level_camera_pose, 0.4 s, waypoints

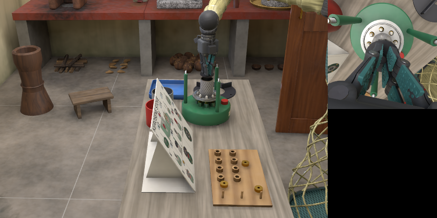R 185 709 1718, 0 100 0, 94 0 35, 11. Camera 943, -1 47 88, 100 2 0
R546677679500600500594500535011

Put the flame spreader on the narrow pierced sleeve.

R546680680500600500594500535000
